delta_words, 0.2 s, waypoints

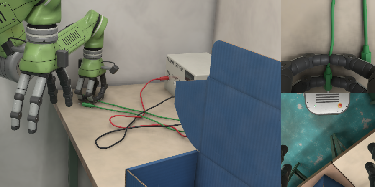R -178 384 879, 0 100 0, 33 0 94, 126, tips 18 -74 147, 18 74 147, -18 74 147, -18 -74 147. L -129 573 1415, 0 100 0, -44 0 -90, 0, tips 19 7 130, 18 -5 131, -18 -11 129, -18 11 129. Base. Camera 571, 2 36 93, 100 -5 0

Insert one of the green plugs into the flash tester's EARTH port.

R right 0 tipaway 0 L up 3t500481485i500528475m500527479r500474479 B500500500
